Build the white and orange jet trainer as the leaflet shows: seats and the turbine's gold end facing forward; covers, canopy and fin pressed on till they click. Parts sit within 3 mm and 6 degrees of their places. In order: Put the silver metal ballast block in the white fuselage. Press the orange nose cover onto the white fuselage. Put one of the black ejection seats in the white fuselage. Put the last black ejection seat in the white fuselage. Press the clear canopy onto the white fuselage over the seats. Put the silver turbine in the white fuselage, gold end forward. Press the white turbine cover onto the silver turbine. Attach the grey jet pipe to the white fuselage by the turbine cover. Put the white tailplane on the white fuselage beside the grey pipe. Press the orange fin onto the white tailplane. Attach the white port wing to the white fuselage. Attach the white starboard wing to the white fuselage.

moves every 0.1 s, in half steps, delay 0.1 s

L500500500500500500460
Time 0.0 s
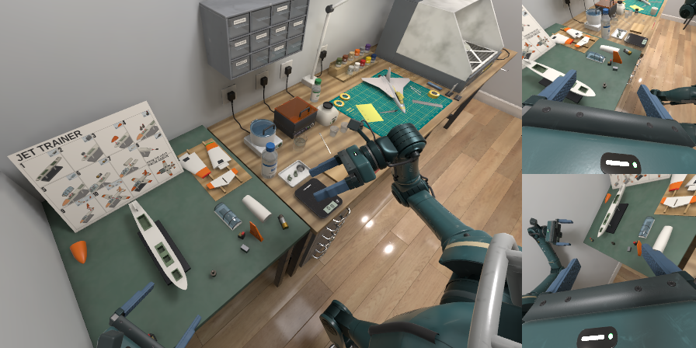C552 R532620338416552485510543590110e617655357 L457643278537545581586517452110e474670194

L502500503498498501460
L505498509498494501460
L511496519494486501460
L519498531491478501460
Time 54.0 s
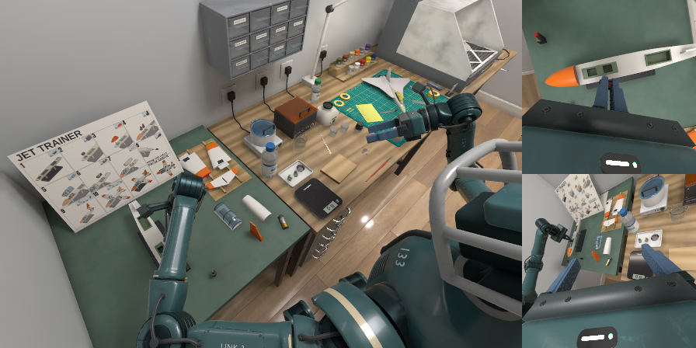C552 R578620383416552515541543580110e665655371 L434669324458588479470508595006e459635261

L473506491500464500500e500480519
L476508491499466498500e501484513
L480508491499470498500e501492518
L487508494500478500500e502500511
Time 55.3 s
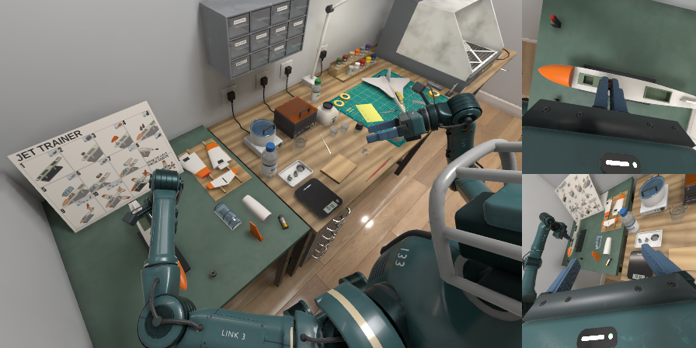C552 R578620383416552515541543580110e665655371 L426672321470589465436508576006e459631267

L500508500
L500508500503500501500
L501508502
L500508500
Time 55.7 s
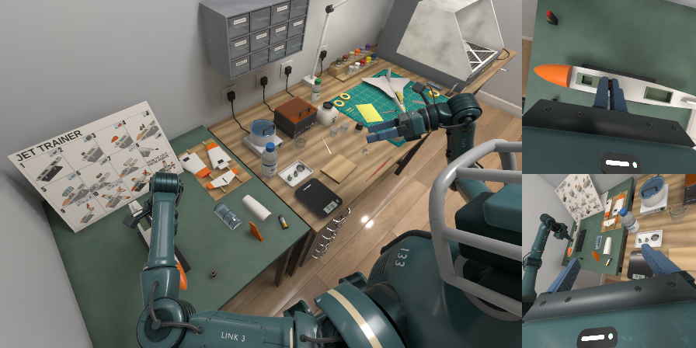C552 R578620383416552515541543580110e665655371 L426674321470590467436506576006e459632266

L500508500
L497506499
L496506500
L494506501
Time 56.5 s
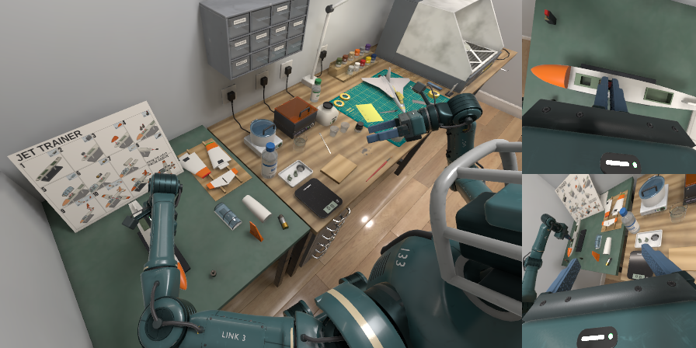C552 R579620383416552515541543580110e665655371 L425675321470590467436507576006e459632266

L500506500502502515500
L503508501500502516500
L503508501499500514500
L503506501499500510500
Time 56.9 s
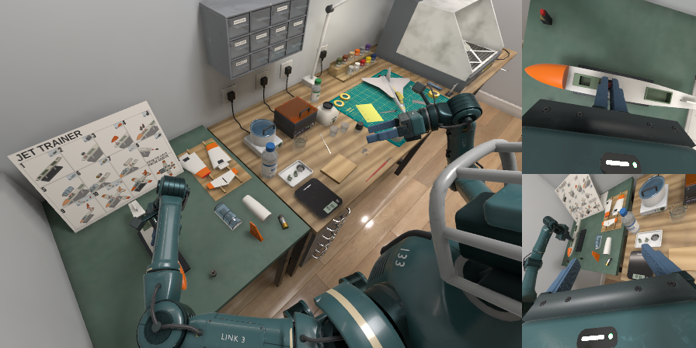C552 R578620383416552515541543580110e665655371 L426676321462587468436501577006e459633265

L500508500501500506500
L500510500500500504500
L502510499
hold
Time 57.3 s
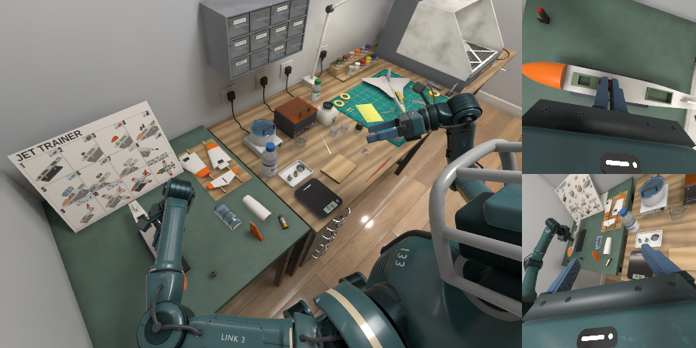C552 R578620383416552515541543580110e665655371 L426678321458585468436497577006e459634264

hold
L500506500
hold
hold
L500502500
L500500500500500500513
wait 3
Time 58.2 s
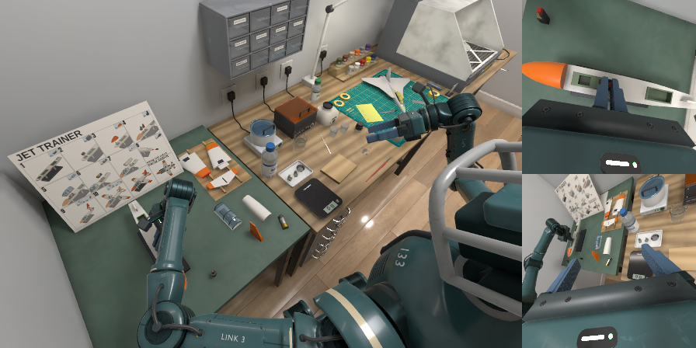C552 R578620383416552515541543580110e665655371 L426678321457584467436497577006e459634264

hold
hold
L500498500
L501492502
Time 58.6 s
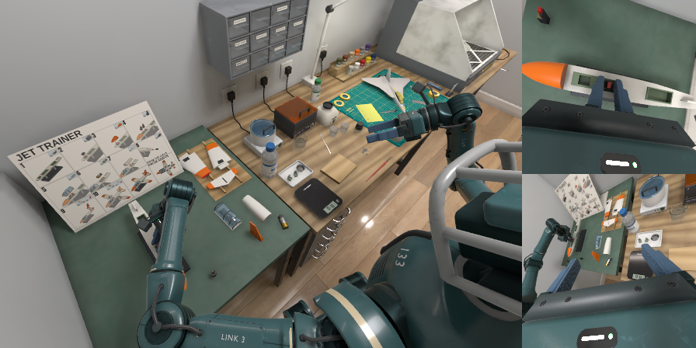C552 R578620383416552515541543580110e665655371 L426678321457584467436497577019e459634264

L503484501
L504478495499506498500
L505474485499514498500
L502474473500522500500
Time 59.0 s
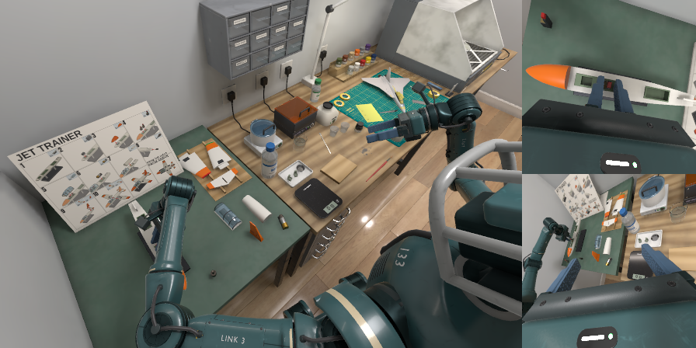C552 R578620383416552515541543580110e665655371 L427674320457584468438498579019e459633264

L503478463500528500509
L501486455500532500500
L500494451499536498500
L501498448499536498500
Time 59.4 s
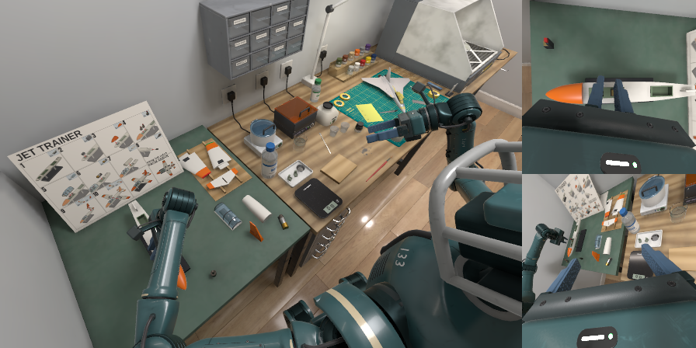C552 R578620383416552515541543580110e665655371 L427670312450584478457498590019e459630251

L501500448499536498500
L501502448500536500500
L501504448500536500500
L501506448499538498500
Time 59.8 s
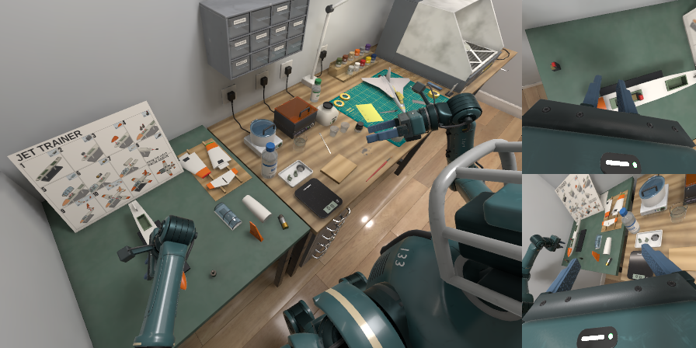C552 R578620383416552515541543580110e665655371 L427670301447584492483498598028e462626233

L502508450499538498500
L504508449500536500500
L504510449500536500500e551478422
L504512449500536500500
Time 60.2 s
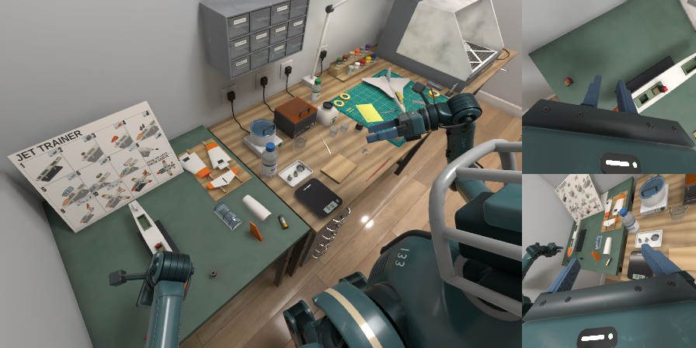C552 R578620383416552515541543580110e665655371 L428672290446584506510499599028e470620215

L505514450500536500500
L505516450500538500500
L505520450499538498500
L504522453499536498500
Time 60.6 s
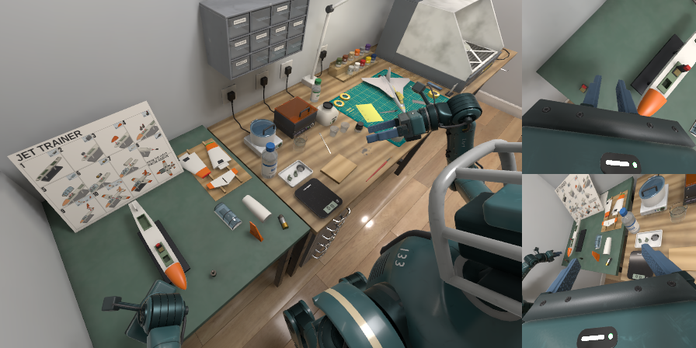C552 R578620383416552515541543580110e665655371 L429675279450584521537499593028e483615201

L504526456500536500500
L505530457500538500500e544488469
L506532459500538500500e537494475
L504532465501532502500
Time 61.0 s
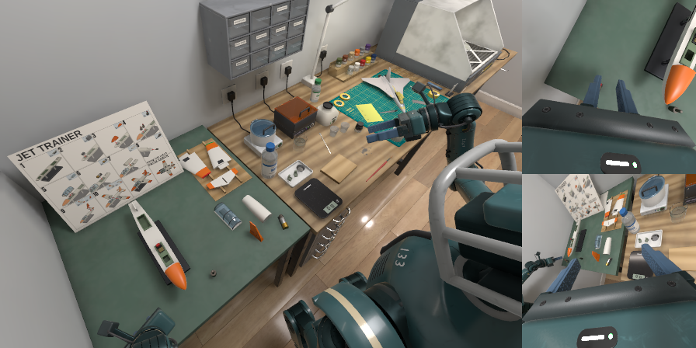C552 R578620383416552515541543580110e665655371 L430681270457584533561499580028e493612193

L503530475499528503500
L502524485498522501500
L503516489499514498500
L501508495500506500500
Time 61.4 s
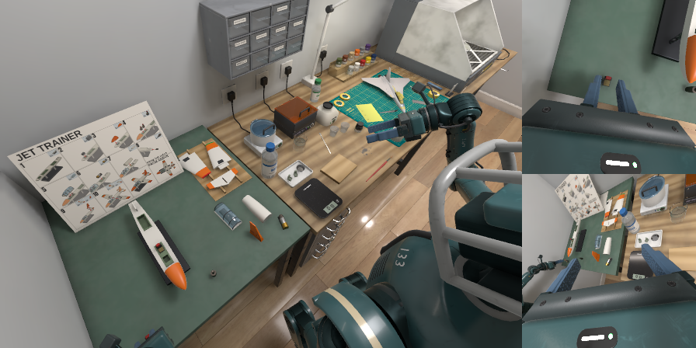C552 R578620383416552515541543580110e665655371 L431687265463584540574500567028e497611191

hold
hold
hold
hold
L498512504
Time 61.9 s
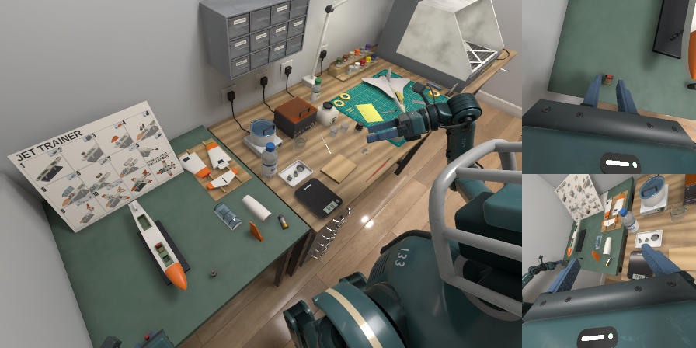C552 R578620383416552515541543580110e665655371 L431687265464584541575500566028e497612190

L495526510
L489534513
L488534514
L491526512
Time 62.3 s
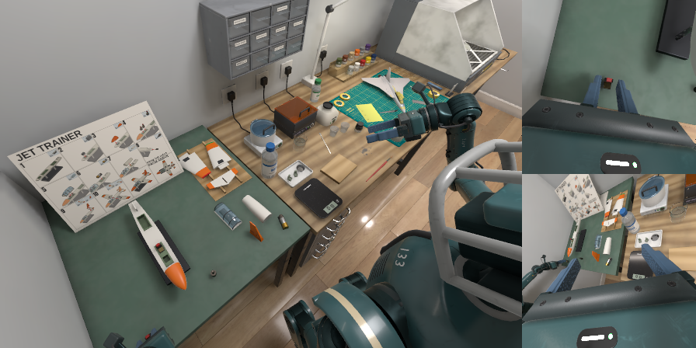C552 R578620383416552515541543580110e665655371 L429693267464584541575500566028e494613192

L495516508
L497508502
hold
L500500500
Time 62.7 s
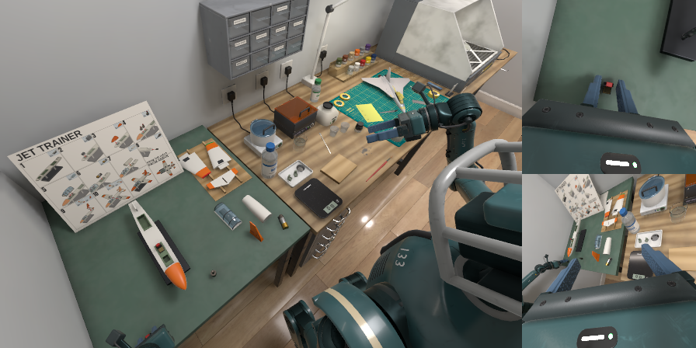C552 R578620383416552515541543580110e665655371 L428696268464584541575500566028e490614194

L500500500500500500472
L500500500
hold
hold
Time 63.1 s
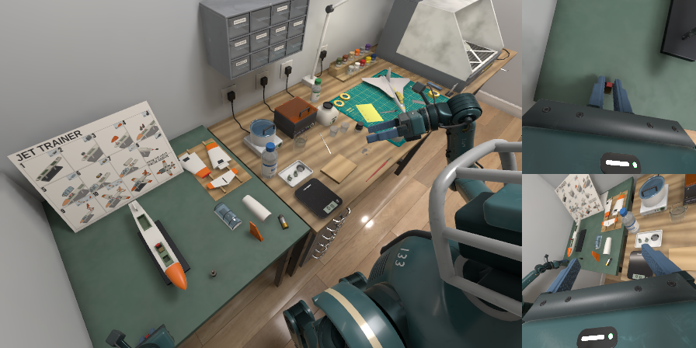C552 R578620383416552515541543580110e665655371 L428696268464584541575500566016e490614195

hold
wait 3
L500492500
L501484502
L501466506
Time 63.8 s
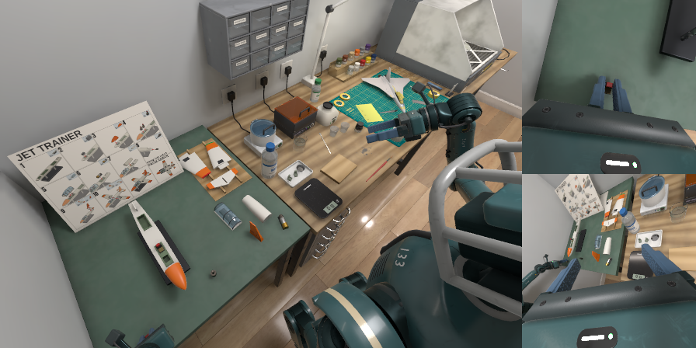C552 R578620383416553515541543580110e665655371 L428695268464584541575500566015e490614194

L500448516501500497500e511498491
L502430529500500496500
L504420545500502493500
L506422564500502493500
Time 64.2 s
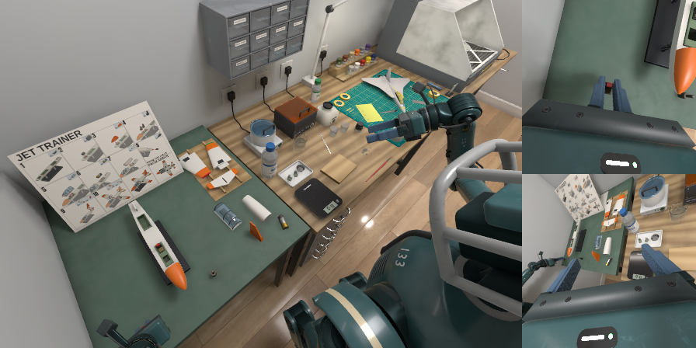C552 R578620383416552515541543580110e665655371 L429683273466584541575499566015e492613193

L505430579500502493500
L506444590500500493500
L508458598500500493500e439524553
L508478603500500493500
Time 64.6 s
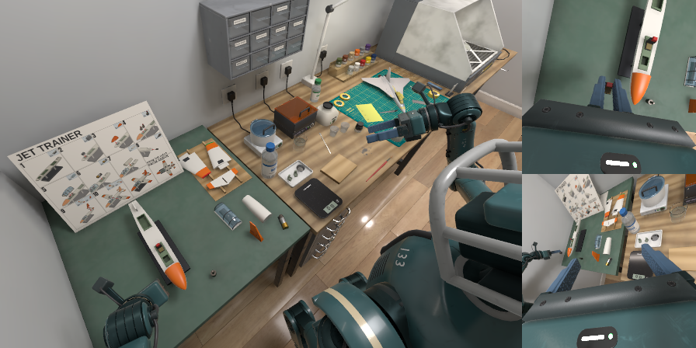C552 R578620383416552515541543580110e665655371 L430669290471586541576494565015e484613200

L507494604501500495500
L507514592500500496500
L506526576500502496500
L504530549
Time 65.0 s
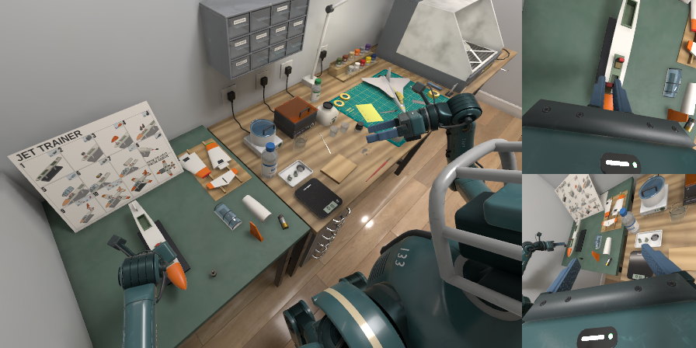C552 R578620383416553515541543580110e665655371 L432669310475588541575491565015e471619215

L502524527502500499500
L502512511
hold
L500500500
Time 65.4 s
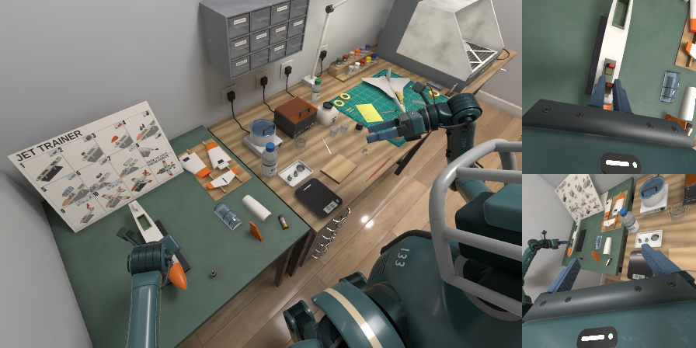C552 R578620383416552515541543580110e665655371 L432673316476588542576490565015e467622221

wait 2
L500502500
L500506500499502498500
L500508500
L500508500
L500506500
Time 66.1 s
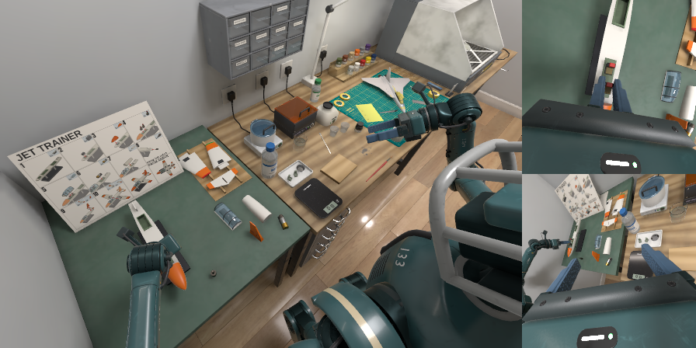C552 R578620383416552515541543580110e665655371 L432674316477588542576489564015e467622221

L500506500
L500508500
L498508501
hold
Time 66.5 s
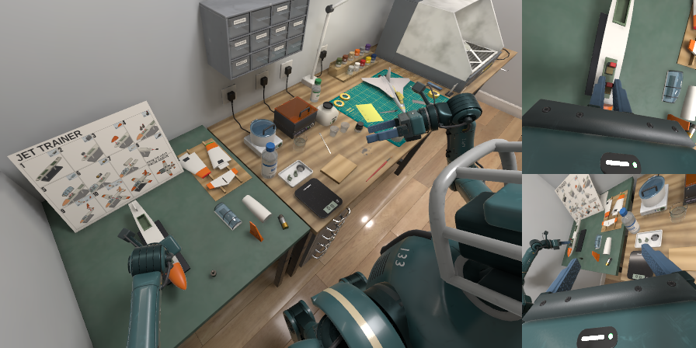C552 R578620383416552515541543580110e665655371 L432675316477588542576489564015e467622221

L496504500
L494504501
L494504501
L496504500
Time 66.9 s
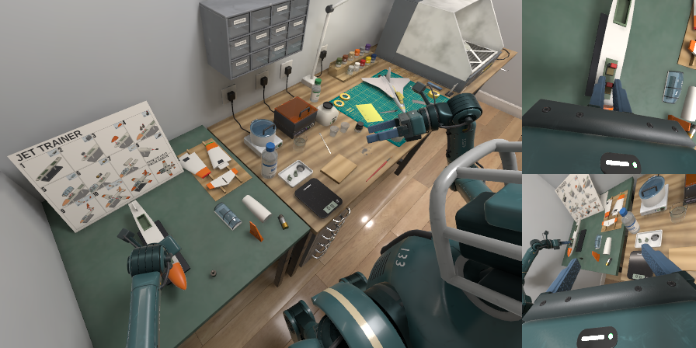C552 R578620383416552515541543580110e665655371 L432676316477588542576489564015e467622221

L494504501499500503500
L496506500499500510500
L498506501499500514500
L503506501500500516500
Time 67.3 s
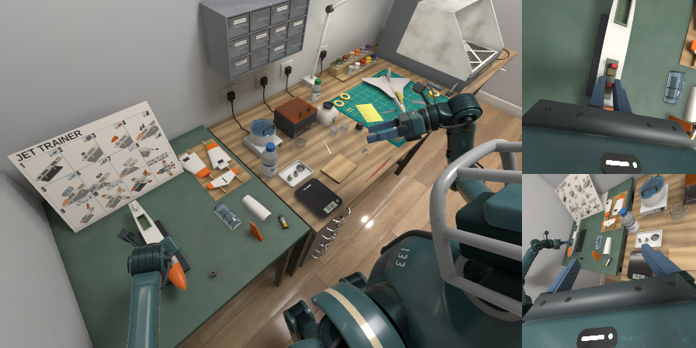C552 R578620383416552515541543580110e665655371 L431676316475588541576491564015e467622221

L503506501502500515500
L503508501502500511500
L503508501
L503510501499500503500
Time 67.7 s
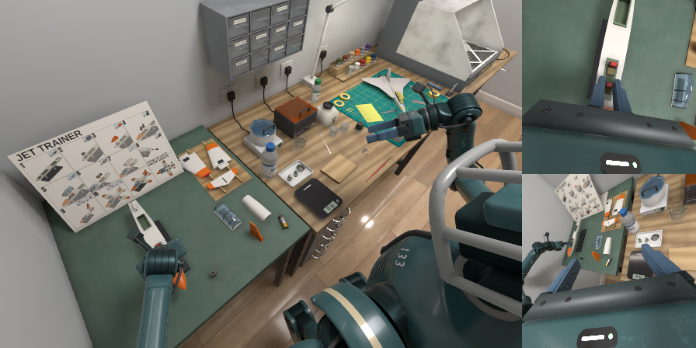C552 R578620383416552515541543580110e665655371 L432677316467584542577499564015e467621220

L503508501
L501506502
hold
hold
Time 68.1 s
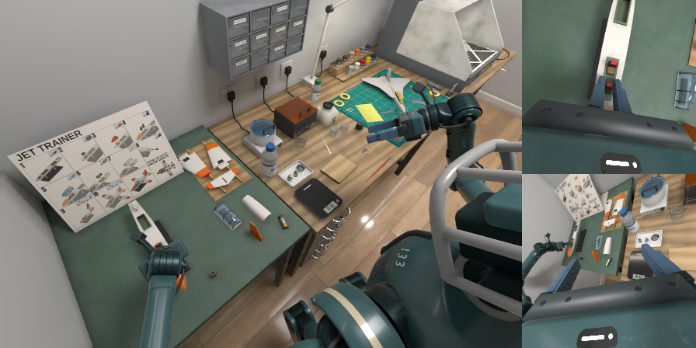C552 R578620383416552515541543581110e665655371 L432678316465584542577500564015e467621220

hold
hold
L500502500
L500500500500500500513
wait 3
L500498500
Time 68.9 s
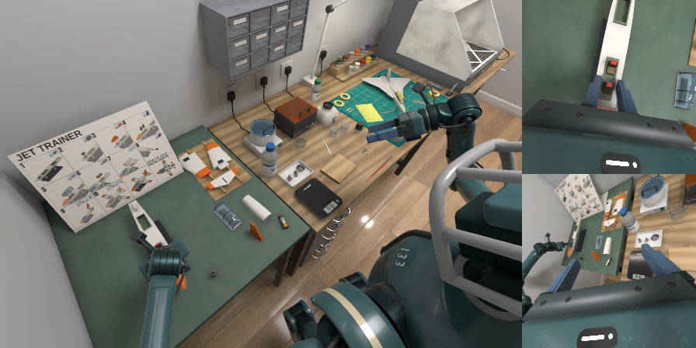C552 R578620383416552515541543580110e665655371 L432679316465584542577500564028e467621220

L502492499
L504482500
L513470506
L525460518499500498500
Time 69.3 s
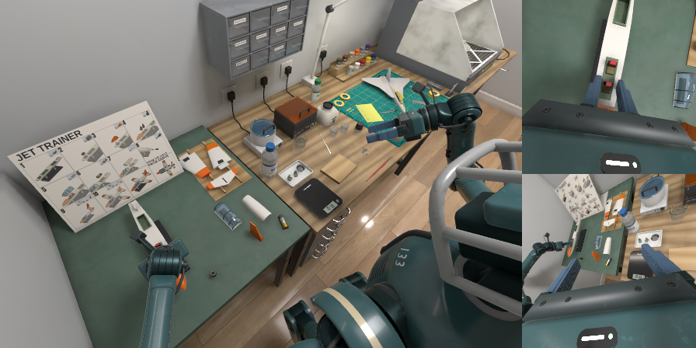C552 R578620383416552515541543580110e665655371 L433677316465584542577500564028e467621220

L542456535496498498500
L554460551496498498534
L564474564496498498500
L570488570495498496500
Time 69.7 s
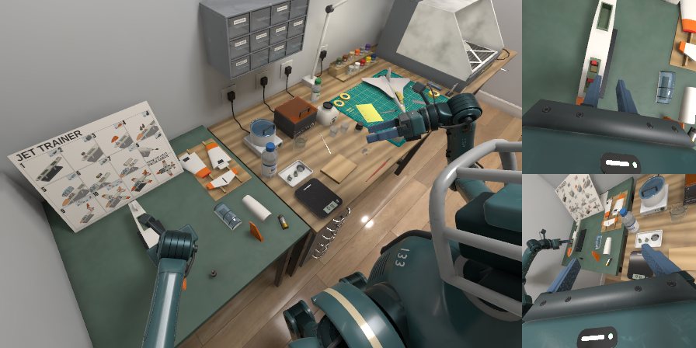C552 R578620383416552515541543580110e665655371 L441668323466585540576500565028e465623225

L574504572495498496500
L574514572496498498500e481526591
L571526571498498497500e488524592
L568536569498496497500e495528592
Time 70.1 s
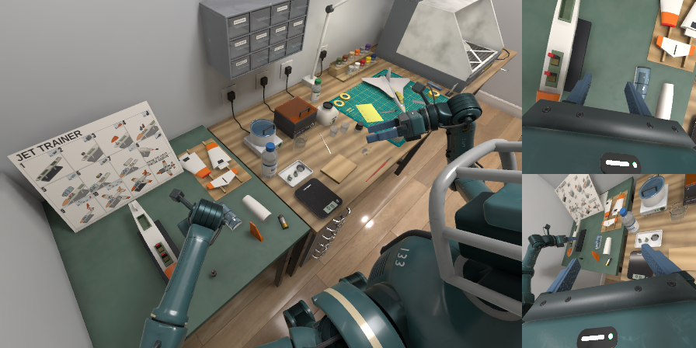C552 R578620383416553515541543580110e665655371 L456668338467587537575500566062e459630244

L563552562495496496500e502534588
L558562556e507534577
L549566545496498498500e510530562
L537562534498498497500
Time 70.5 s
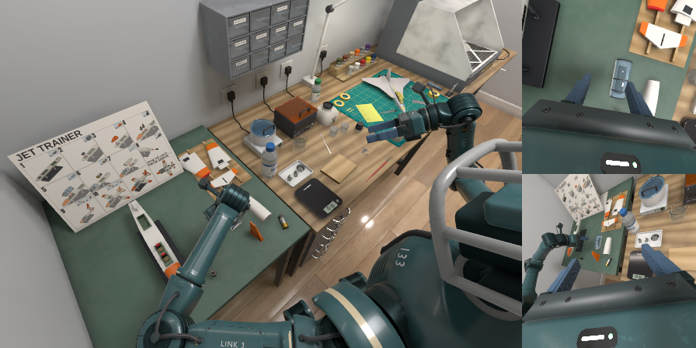C552 R578620383416553515541543580110e665655371 L470678351469589534574500568062e459636263

L522546522
L512530512499500498500
L506516506
hold
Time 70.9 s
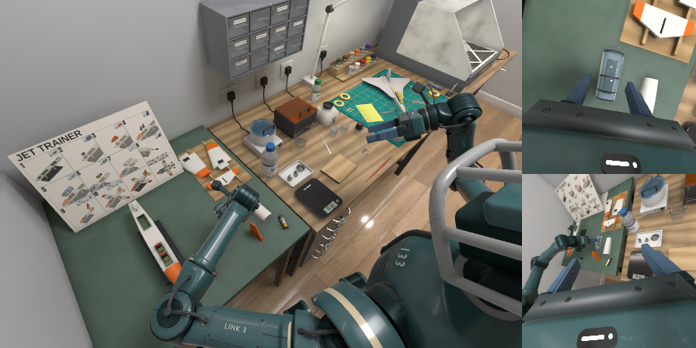C552 R578620383416552515541543580110e665655371 L475688356470590532573500568062e461641270

hold
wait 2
L498508501
L496518505
L494530509503500501500
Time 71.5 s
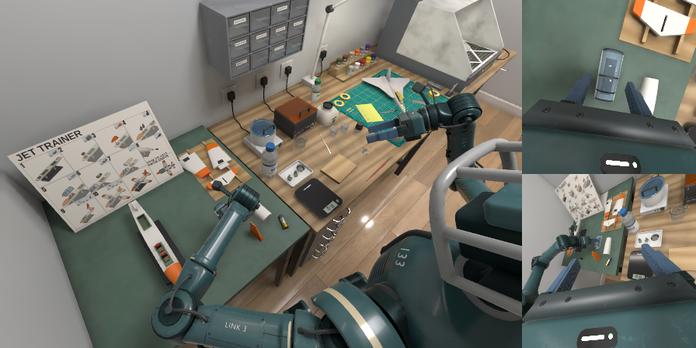C552 R578620383416552515541543580110e665655371 L475689357470590532573500568062e461641270

L491536512
L490536511
L492528510
L494520506
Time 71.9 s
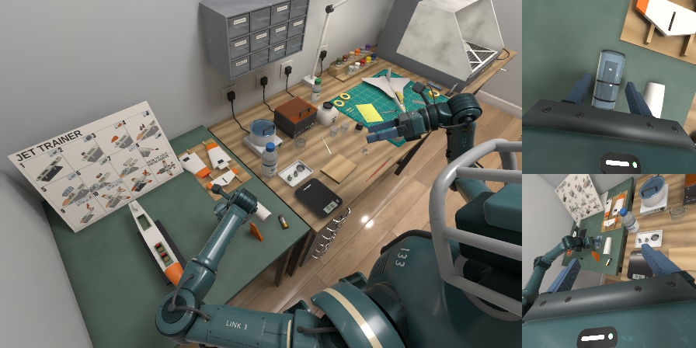C552 R578620383416553515541543580110e665655371 L474696359470590533573499568062e462644271

L496512505
hold
hold
L502500499500500500470
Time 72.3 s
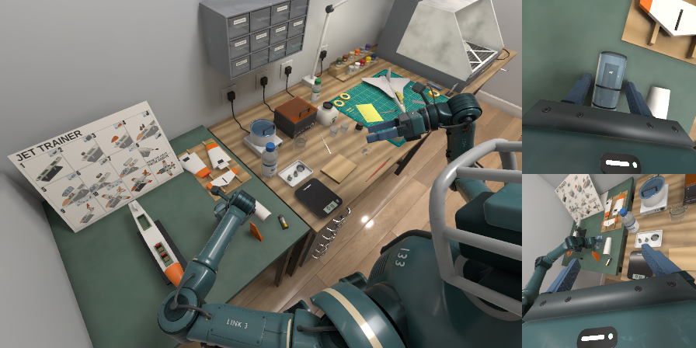C552 R578620383416552515541543580110e665655371 L473699360470590533573499568062e463645272

hold
hold
hold
hold
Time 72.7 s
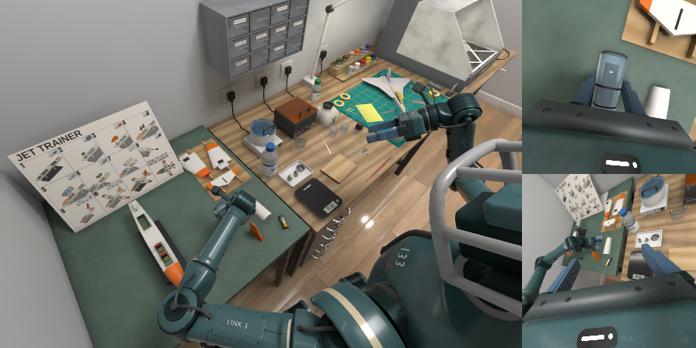C552 R578620383416552515541543580110e665655371 L473699360470589533573499568046e463645272

hold
L498494501
L497486499
L494470494
L488456488
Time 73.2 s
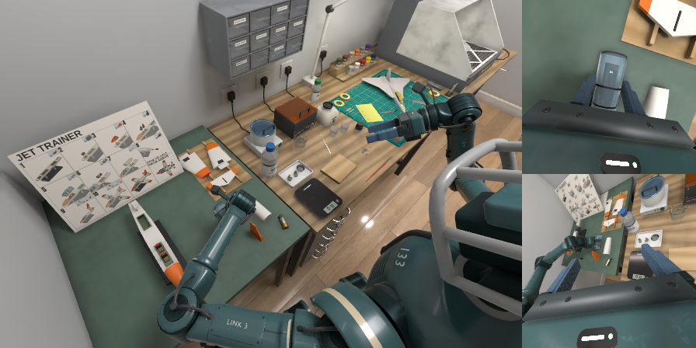C552 R578620383416552515541543580110e665655371 L472698360470590533573499568046e462645271

L476442480501500497500
L464436468501502497500
L451436457
L442440446499502498500
